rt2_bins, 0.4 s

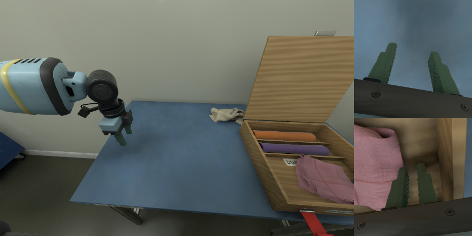R 406 -586 34, -1 0 -100, 4 -100 0, 13. L 477 226 95, 0 0 -100, 100 0 0, 46. Base. Head 5 42. Camera 207 7 450, 74 6 -67, 9 -100 0

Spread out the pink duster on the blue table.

0 128 128 131 128 128 128 224 128 128 128 128 128 128 147 128 128 128 128 128
